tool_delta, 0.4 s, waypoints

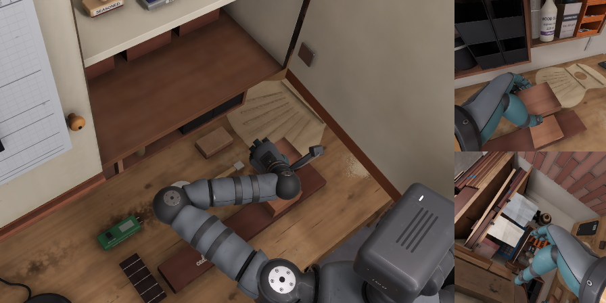R 634 687 597, -90 -14 42, 42 0 91, 96, tips 15 -12 123, 21 106 124, 4 106 125, -13 107 122, -28 104 102. L 262 1066 677, 38 84 39, 63 7 -77, 70, tips 16 -6 124, 21 -91 125, 4 -91 125, -12 -91 121, -28 -97 106. Camera 1317, 10 84 54, 99 -12 0

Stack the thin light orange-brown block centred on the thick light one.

R500500500500500500500 L477514577504497498485t500469496i500516500m500508500r500504500l500500500
